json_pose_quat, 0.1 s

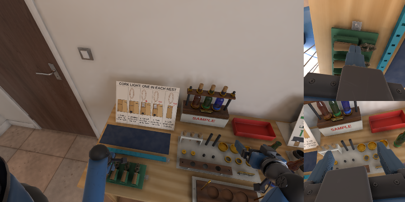R 452 -328 332, 82 0 -57, 0 -100 0, 94. L 348 275 72, 9 0 -100, 100 -3 9, 0. Base. Camera 108 14 895, 67 12 -73, 18 -98 0
{"right": {"position": [0.452, -0.328, 0.332], "rotation": [0.000, -0.887, 0.001, -0.462], "gripper": 0.094}, "left": {"position": [0.348, 0.275, 0.072], "rotation": [0.032, 0.717, 0.696, 0.030], "gripper": 0.000}, "base": [0.000, 0.000, 0.000]}

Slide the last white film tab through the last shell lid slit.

{"right": {"position": [0.453, -0.328, 0.332]}, "left": {"position": [0.347, 0.275, 0.075], "rotation": [0.034, 0.717, 0.696, 0.033]}}
